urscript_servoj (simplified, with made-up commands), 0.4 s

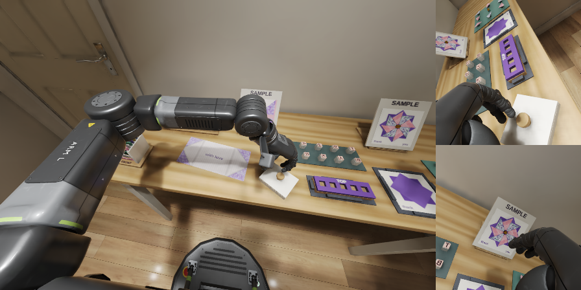R joints 119 89 -79 100 -101 90 -155, 423 -533 266, 0 0 -100, 95 -30 0, 96, tips 15 -12 123, 21 106 124, 4 106 125, -13 107 122, -28 104 102. L joints 95 13 -88 102 83 -55 10, 392 -133 88, 0 1 -100, -15 99 1, 45, tips 15 -17 124, 24 -77 126, 6 -78 125, -10 -41 66, -22 -39 60. Torso joints 211. Base. Camera 135 7 491, 63 9 -77, 13 -99 -2
right: servoj([2.0838, 1.5585, -1.3776, 1.7485, -1.7584, 1.5631, -2.7038])
right: rq_move(0)
right: set_thumb([0.015, -0.012, 0.123])
right: set_index([0.021, 0.106, 0.124])
right: set_middle([0.004, 0.106, 0.125])
right: set_ring([-0.013, 0.107, 0.122])
right: set_little([-0.028, 0.104, 0.102])
left: servoj([1.6653, 0.2233, -1.5400, 1.7883, 1.4483, -0.9651, 0.1698])
left: rq_move(134)
left: set_thumb([0.015, -0.017, 0.124])
left: set_index([0.024, -0.077, 0.126])
left: set_middle([0.006, -0.078, 0.125])
left: set_ring([-0.010, -0.041, 0.066])
left: set_little([-0.022, -0.039, 0.060])
set_torso([0.211])
set_base([0.000, 0.000, 0.0000])

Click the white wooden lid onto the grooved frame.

right: servoj([2.0846, 1.5578, -1.3771, 1.7507, -1.7584, 1.5648, -2.7018])
left: servoj([1.6133, 0.1304, -1.5728, 1.7036, 1.3891, -0.9259, 0.1583])
left: set_middle([0.006, -0.077, 0.125])
left: set_little([-0.021, -0.039, 0.060])
set_base([0.000, 0.000, 0.0001])
